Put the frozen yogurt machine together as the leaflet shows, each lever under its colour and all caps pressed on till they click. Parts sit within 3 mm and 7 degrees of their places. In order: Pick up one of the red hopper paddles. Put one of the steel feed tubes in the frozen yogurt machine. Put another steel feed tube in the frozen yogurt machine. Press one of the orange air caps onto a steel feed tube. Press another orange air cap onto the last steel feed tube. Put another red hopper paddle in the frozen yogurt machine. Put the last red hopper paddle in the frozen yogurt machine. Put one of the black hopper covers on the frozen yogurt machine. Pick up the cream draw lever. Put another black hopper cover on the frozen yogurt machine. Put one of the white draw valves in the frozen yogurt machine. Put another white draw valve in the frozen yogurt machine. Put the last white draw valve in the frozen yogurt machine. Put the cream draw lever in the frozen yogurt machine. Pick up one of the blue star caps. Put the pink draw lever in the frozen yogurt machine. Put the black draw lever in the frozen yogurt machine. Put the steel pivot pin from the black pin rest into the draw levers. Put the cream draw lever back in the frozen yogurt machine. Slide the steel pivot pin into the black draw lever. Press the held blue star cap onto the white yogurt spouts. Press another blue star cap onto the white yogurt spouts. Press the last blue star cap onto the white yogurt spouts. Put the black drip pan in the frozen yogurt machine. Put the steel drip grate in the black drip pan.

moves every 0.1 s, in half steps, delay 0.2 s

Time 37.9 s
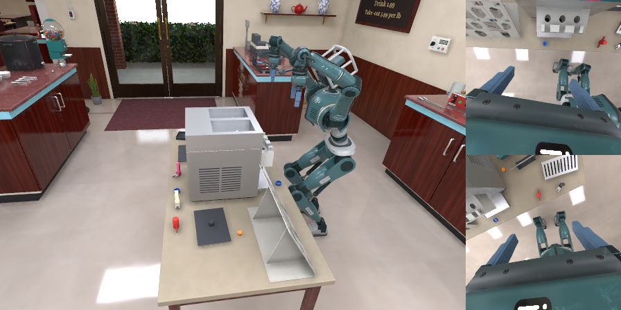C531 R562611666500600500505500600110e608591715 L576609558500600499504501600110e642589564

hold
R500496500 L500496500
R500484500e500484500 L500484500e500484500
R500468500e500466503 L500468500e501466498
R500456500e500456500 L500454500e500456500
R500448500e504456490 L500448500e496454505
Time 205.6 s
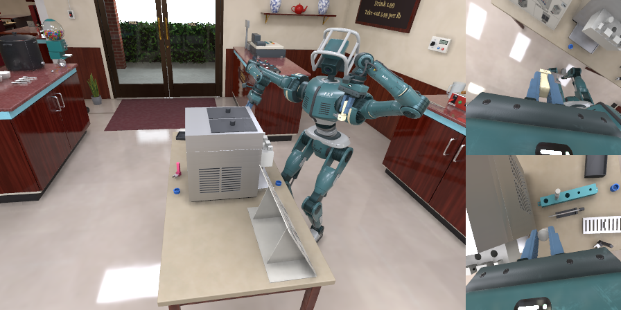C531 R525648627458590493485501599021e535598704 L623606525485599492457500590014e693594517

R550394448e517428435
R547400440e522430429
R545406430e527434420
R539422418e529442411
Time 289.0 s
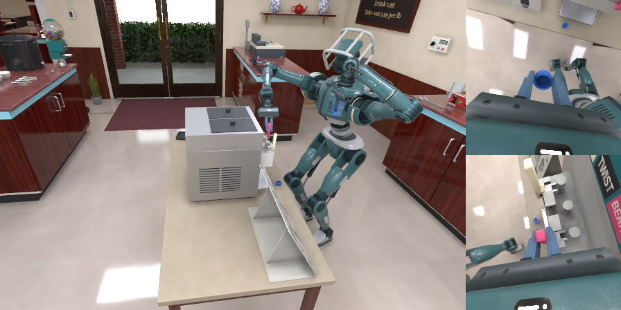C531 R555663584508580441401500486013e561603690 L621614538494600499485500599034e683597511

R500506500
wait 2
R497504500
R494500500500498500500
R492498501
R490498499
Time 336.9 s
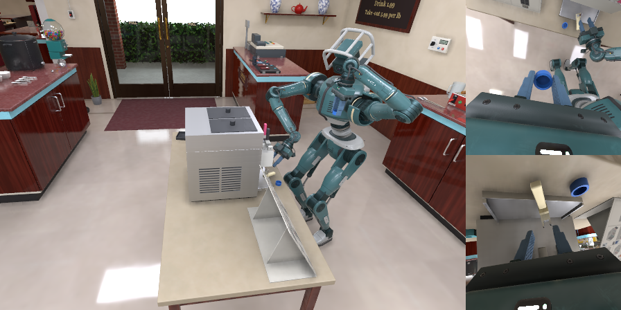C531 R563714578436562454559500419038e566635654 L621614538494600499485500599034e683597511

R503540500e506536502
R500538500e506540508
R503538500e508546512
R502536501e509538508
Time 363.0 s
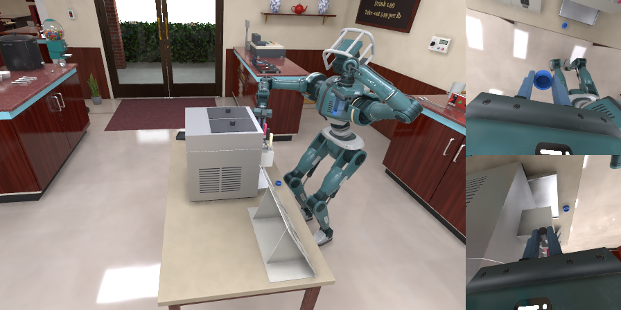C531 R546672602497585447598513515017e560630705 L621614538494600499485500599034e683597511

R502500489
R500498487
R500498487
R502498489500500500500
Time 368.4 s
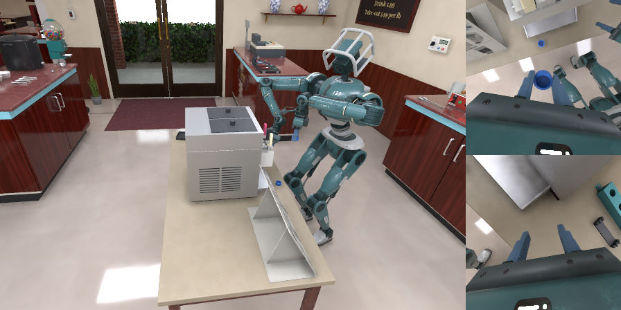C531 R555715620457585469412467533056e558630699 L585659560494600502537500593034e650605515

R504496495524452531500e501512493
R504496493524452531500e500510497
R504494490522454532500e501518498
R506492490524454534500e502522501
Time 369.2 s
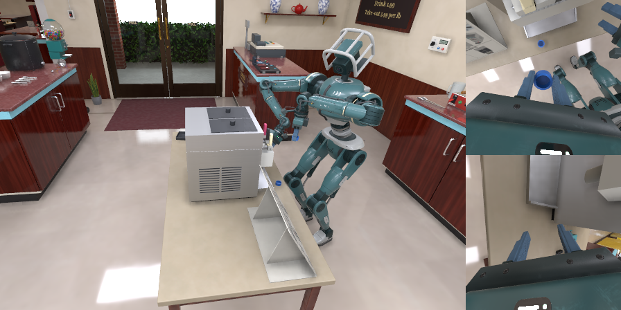C531 R557712617442570459447429454056e558634697 L585659560494600502537500593034e649605515

R507480482524458537500e503514497
R509478484524460539500e502514494
R511476481523460541500e502514494
R511476478523462541500e499504489
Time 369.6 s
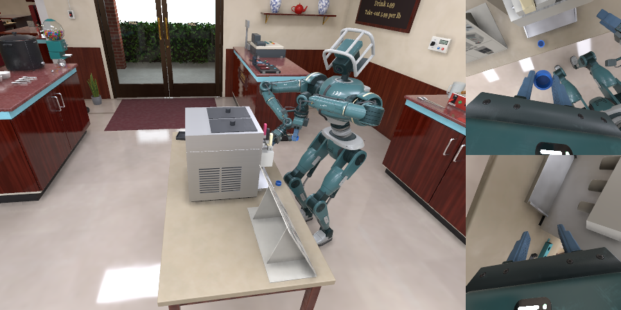C531 R559707613437561451487430430056e559636696 L585659560494600502537500593034e649605515

R512474476524464542500e499504486
R515470476523464544500e501510493
R519468474521466542500e499508492
R525468471517468536500
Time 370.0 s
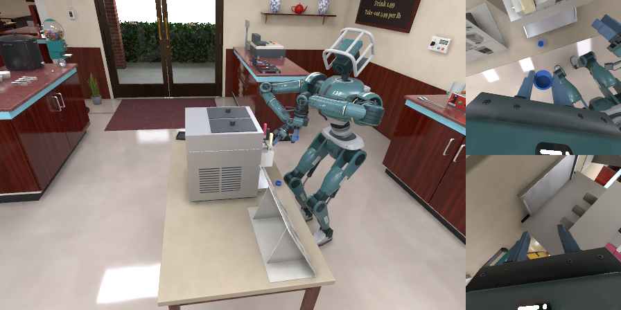C531 R562702608435549442529446421056e559638694 L585659560494600502537500593034e649605515

R533466465512470529500e500498479
R547456448503470524500e498502477
R562442432497466519500
R561422423495464524500
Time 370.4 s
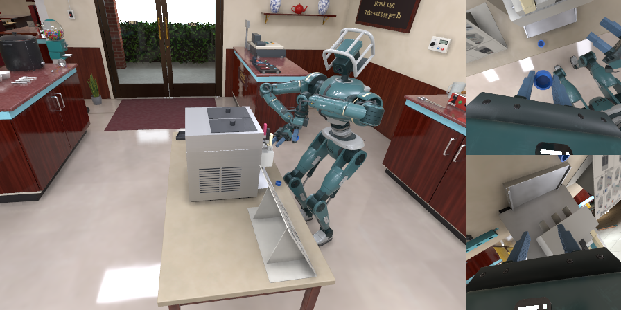C531 R569693600439539431558463427056e559638689 L585659560494600502537500593034e649605515

R552408421494466532500
R544402424493468536500e503442442
R542402430493470539500
R537416445496476539500
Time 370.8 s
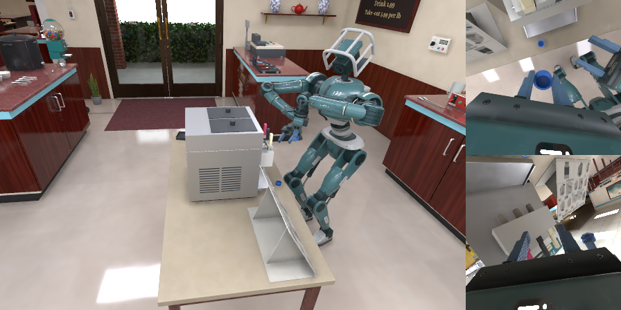C531 R581674583452523415582476447056e558629677 L585659560494600502537500593034e649604515

R531430458497480534500
R522450471498486524500
R516470482498490514500
R508486491499496507500
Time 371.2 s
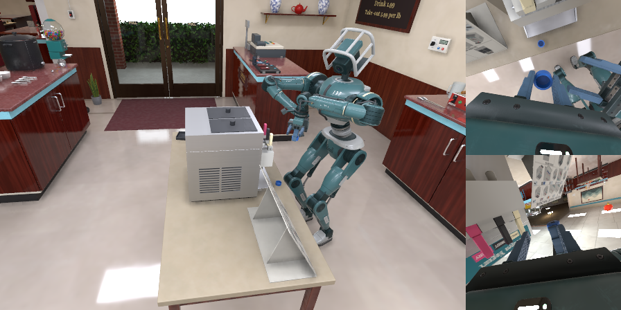C531 R588659574461510408592497461056e560618669 L585659560494600502537500593034e649604515

hold
hold
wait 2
R497502485500498500500
R495504469
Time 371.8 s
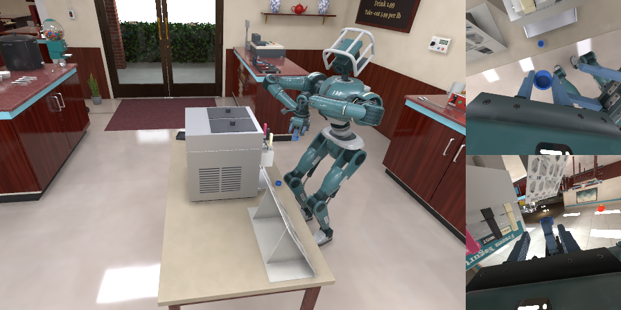C531 R589657572463509408593500463056e560617668 L585659560494600502537500593034e649604515

R491506455
R488508450e510498467
R487506454e511498469
R487504463e507500480
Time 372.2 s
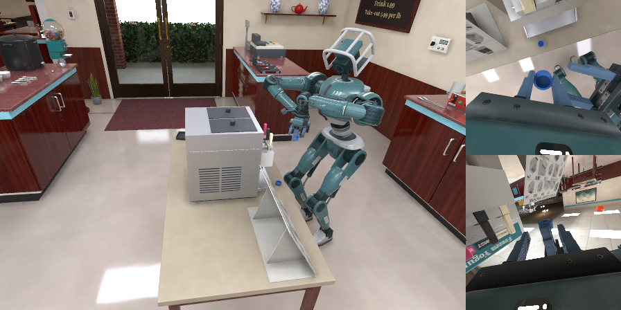C531 R588658566464508407593500463056e561618665 L585659560494600502537500593034e649604515

R488504471e505504485
R488502477e505504488
R493500486e504502493
R498500496
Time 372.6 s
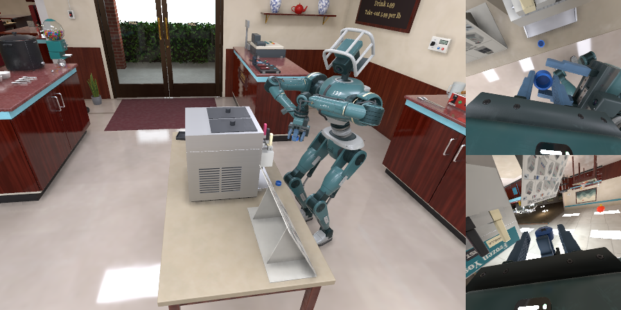C531 R585659557463508407593500463056e563618659 L585659560494600502537500593034e649604515

hold
R502500501502500501460
R500500500502500501460
R500500500500500500460
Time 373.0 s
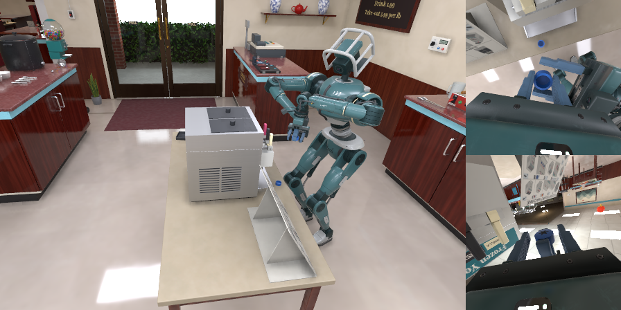C531 R585659556464509407593500463056e564618659 L585659560494600502537500593034e649605515

R500500500500500500460
R497500500500500500465
hold
L500500500
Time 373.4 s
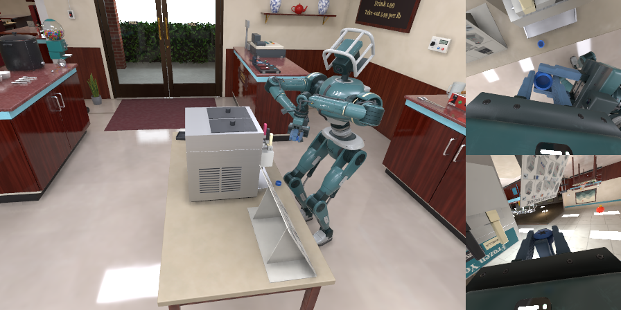C531 R585659556464509407593500464034e564618659 L585659560494600502536500593034e649605515

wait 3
L501500498500500500514
L501500498500500500511
hold
hold
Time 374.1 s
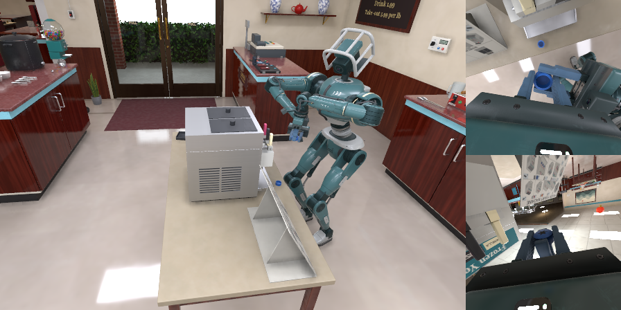C531 R585659556464509407593500464034e564618659 L584659560494600502536500593039e649605515

L500492500
L500478500
L499460502
L500442500e503472508
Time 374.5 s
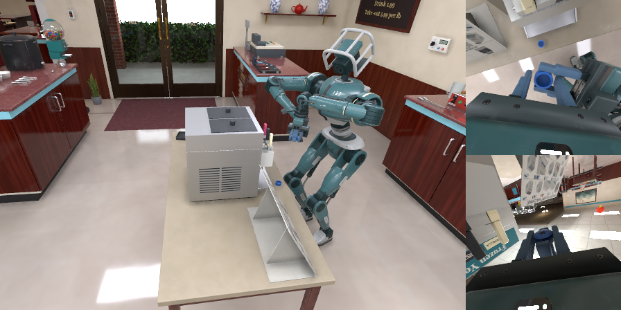C531 R584659556464509407593500464034e564618659 L585658560494600502536500593045e650604515

R493504502 L509432489497492503500e519468503
R480508504500504500500 L523430470496476507500e541472493
R468528512500510500500 L534432455495462515500
R462556520500516500500 L540434447494454519500
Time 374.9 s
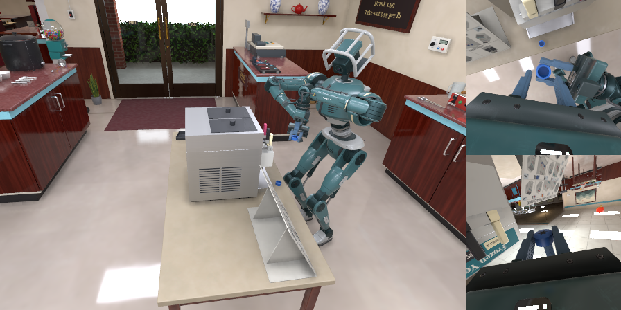C531 R583660556463509407593500463034e563618660 L586645558492600501532502595045e654598516

R458582530500524500500 L541436443496450520500
R460600537501532498500 L541440443497448521500
R466608539501538498500e516590482 L541444443497448521500
R467610541500542500500e525592477 L540444445499450523500
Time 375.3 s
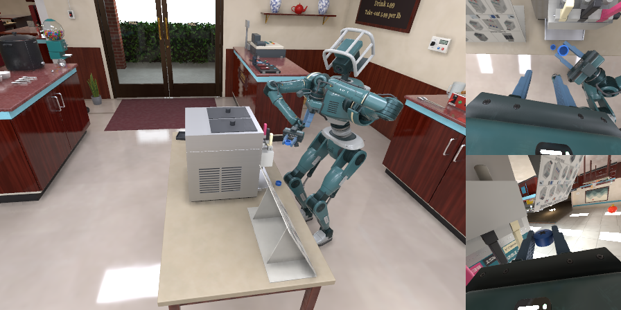C531 R575673561450509414587500450034e563632660 L595630546478597492496507600045e670597512

R464610545500542500500e531590479 L537448448500458521500
R461608548500544500500 L536452452501466520500
R454600547500542500500e537594503 L530462462502476513500
R443594548500540500500e537590516 L521474473502486507500
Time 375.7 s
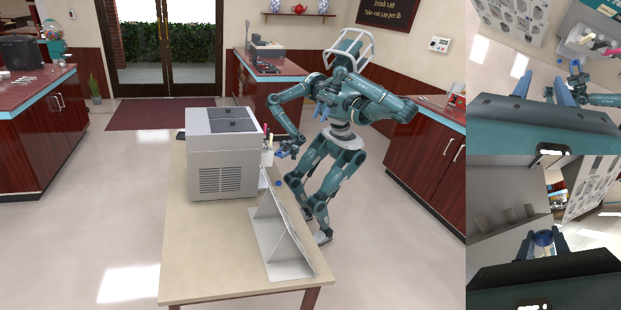C531 R567698570426509433567500426034e570652656 L603619535466592482461503592045e683599510

R430574548500536500500 L509486487500494503500
R421542540500530500500 L502494494499498502500
R419512530501526498500
R425488520500520500500
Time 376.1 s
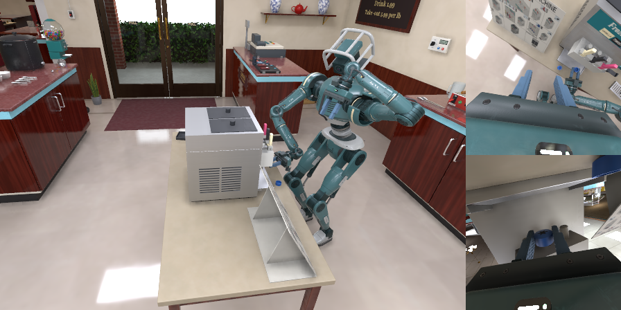C531 R553715580410509457543500410034e576666658 L607614530463591480452500588045e686600510

R441478510500514500500
R461480506500508500500
R479486503500504500500
R492494501500502500500
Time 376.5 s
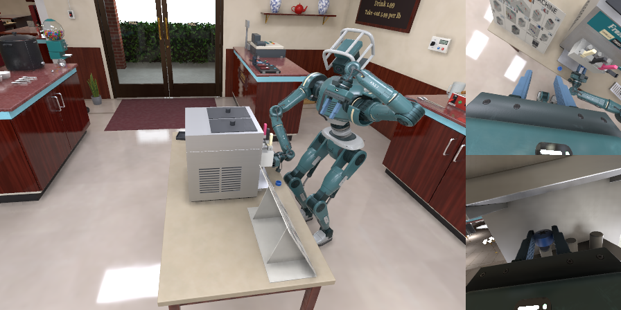C531 R538713584405509470530500405034e574664660 L607613530463591480452500588045e686600510

hold
hold
hold
hold
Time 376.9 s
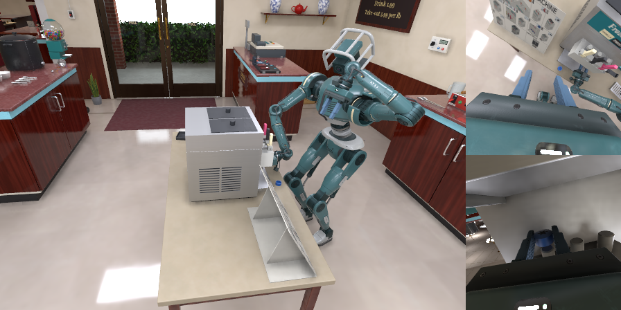C531 R537712584405509471529500404034e573663660 L607614530463591480452500588045e686600510

R500498500
R501494498
R501490498499500502500
R500488500
R500488500499498502500
R500490500
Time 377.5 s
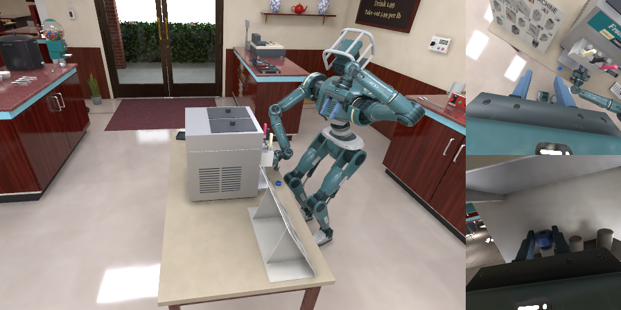C531 R537710584405508471529499404034e573663660 L607614530463591480452500588045e686600510

R500490500
R498488499
R498488499
R500488500
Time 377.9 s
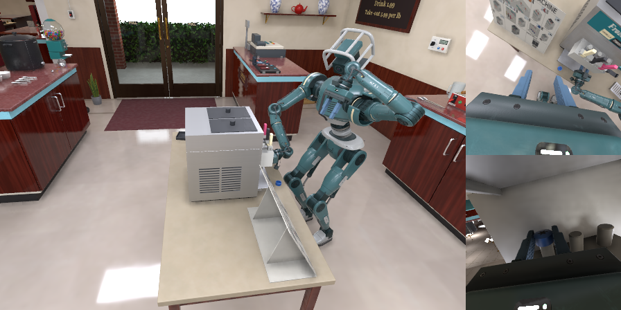C531 R537708584405508470530499405034e572661661 L607614530463591480452500588045e686600510

R500488500
R500490500
R500490500
R500488500
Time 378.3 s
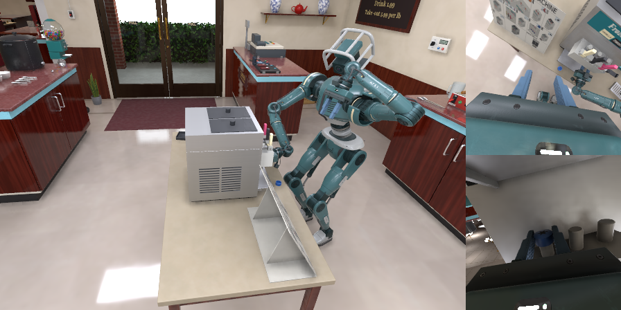C531 R537706584405508470530499405034e571660661 L607614530463591480452500588045e686600510

R500484500
R500480500
R500480500
hold
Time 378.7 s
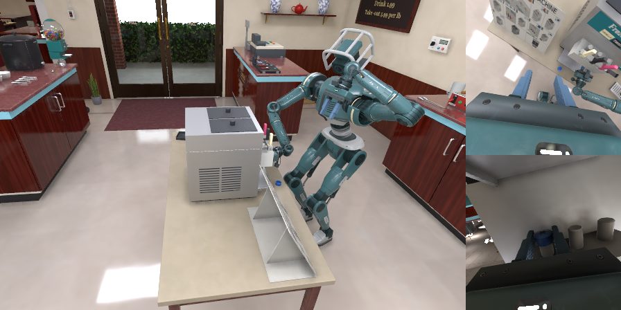C531 R537705584405510470530500405034e570659662 L607614529463591480452500588045e686600510

hold
hold
R500490500
R500496500499502504515
R500498500497500503512
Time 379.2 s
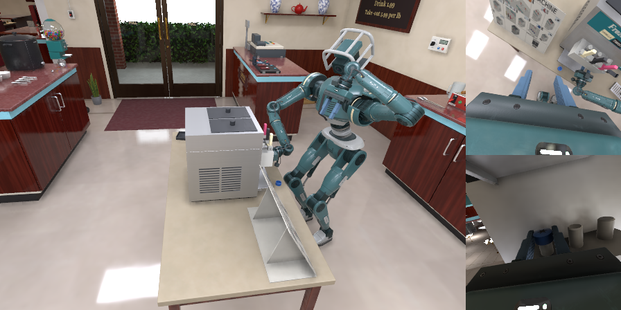C531 R537705584405510470530499405034e570659662 L607614530463591480452500588045e686600510

R500500500499500502500
hold
R504504501
R517502504
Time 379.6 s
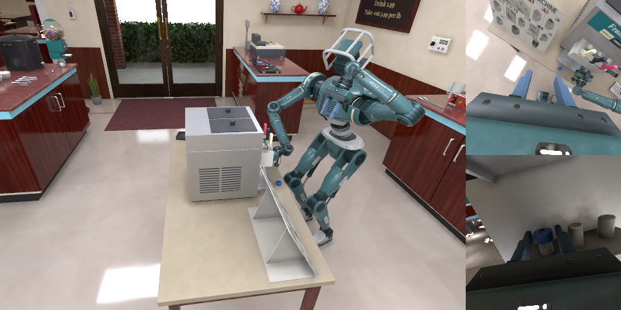C531 R537704584405508470530499405046e570659662 L607614530463591480452500588045e686600510

R533504505
R547504507
R555504513498500499500
R535506536488502492500
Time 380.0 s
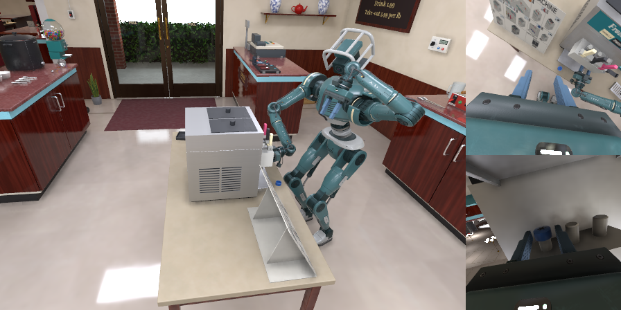C531 R543705585405508470530499405046e571661661 L607614530463591480452500588045e686600510

R510506562475504483500
R495508583463508476500e478500581
R490510594454510471500e480498596
R490510594451512468500e486500604
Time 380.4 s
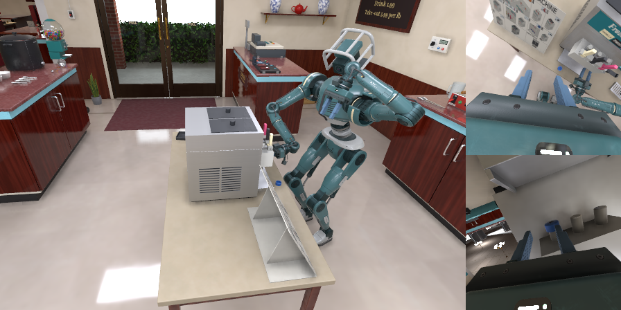C531 R547706597405515471526480406046e569662672 L607614530463591480452500588045e686600510

R488508590451514468500e495500604
R488508585451516468500e503498600
R489508580451518468509e510496596
R490508576451520468500e514492591
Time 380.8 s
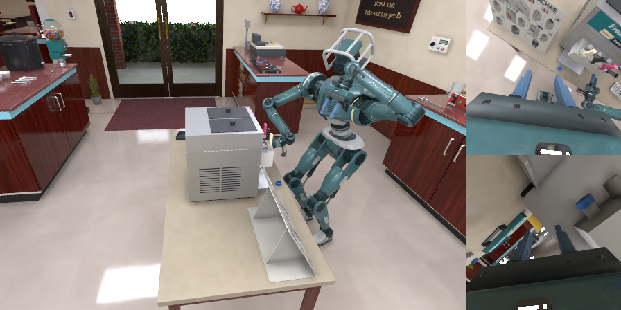C531 R545708617408528473506442419046e567662695 L607614530463591480452500588045e686600510

R490508573452522469500e518490587
R489508570452524469500e520486581
R489508570454524468500
R491508569455526469500
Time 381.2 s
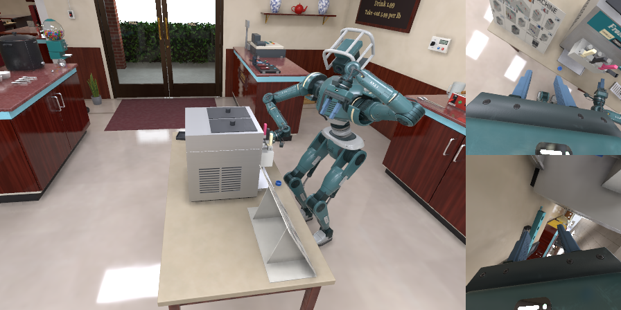C531 R542710633412541475477419447055e571660714 L607614530463591480452500588045e686600510

R492508567457530471500
R492508564457532471500
R491506566457532471500
R491506566458534472500
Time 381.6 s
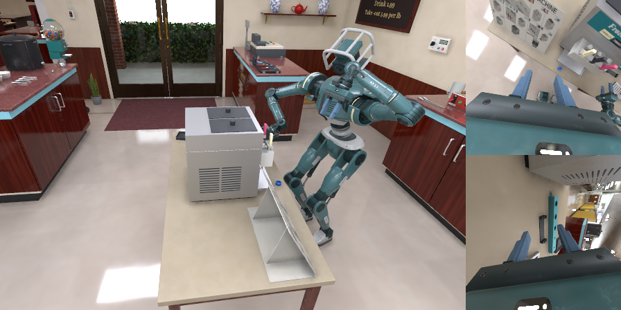C531 R540712648418553478450415483055e577655730 L607614530463591480452500588045e686600510

R492508564458536472500
R492508562461538472500
R492506562463538473500
R492506562463540473500
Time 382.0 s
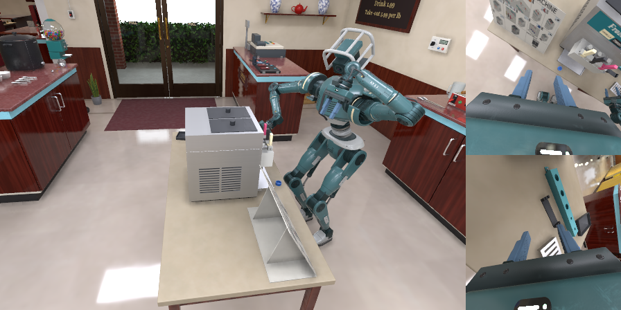C531 R538713662426564481433430525055e584648742 L607614530463591480452500588045e686600510

R493506563464542474500
R493506563467544474500
R490506563467544474500
R490506563468544475500
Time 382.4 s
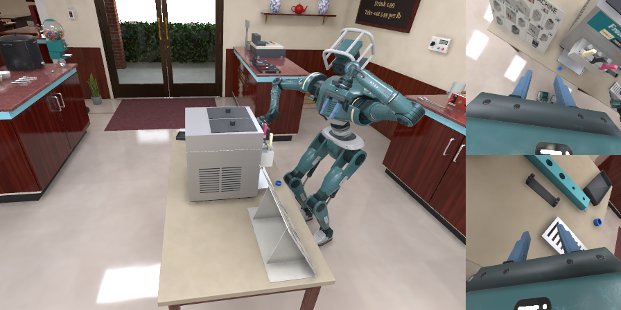C531 R537715674433573484434452558055e589643748 L607614530463591480452500588045e686600510

R493506563471546475500
R493506563473550476500
R492506562474550478500
R492506564474550478500
